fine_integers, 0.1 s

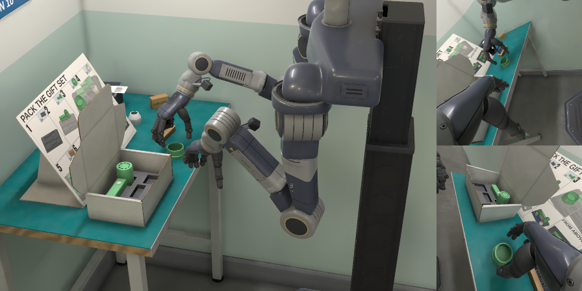R 493 -151 58, -11 13 -99, 77 64 0, 72, tips 15 3 124, 24 90 125, 6 90 125, -10 40 66, -22 39 60. L 332 61 93, 0 0 -100, -64 76 0, 96, tips 15 12 123, 21 -106 124, 4 -106 125, -13 -107 122, -28 -104 102. Base. Camera -47 1458 1057, 21 -83 -52, -97 -23 -3
49339,-15127,5829,-12631,-27042,-1102,7185,1500,320,12449,2370,8982,12549,647,9028,12532,-1008,4047,6629,-2158,3932,5972,33227,6082,9317,-10778,29502,-40,9600,1506,1202,12308,2109,-10568,12423,401,-10622,12529,-1253,-10688,12155,-2814,-10438,10221,0,0,0

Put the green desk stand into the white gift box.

49484,-15095,3760,-12627,-27052,-1100,5310,1500,1520,12449,2370,7882,12549,647,7828,12532,-1010,4054,6643,-2133,3935,5969,33229,6069,9318,-10779,29505,-36,9600,1505,1201,12308,2110,-10567,12423,401,-10621,12529,-1254,-10688,12155,-2815,-10438,10222,-15,1,1
